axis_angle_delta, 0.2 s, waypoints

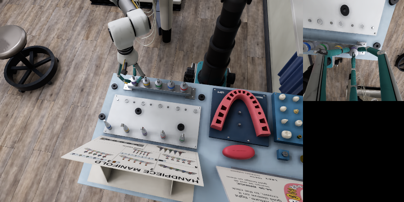R 425 -402 62, 0 0 -100, -39 -92 0, 32, tips 0 -21 199, 19 11 200, -20 11 200. Base. Camera 905 -146 868, -42 -17 -89, -22 97 -8

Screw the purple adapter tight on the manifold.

position: -0.2 0.0 0.2; rotation: 0.00 0.00 1.00 34.6; gripper: 3.3; index: 0.1 0.0 0.0; middle: -0.1 0.0 0.0
base: 0.0 0.1 0.0
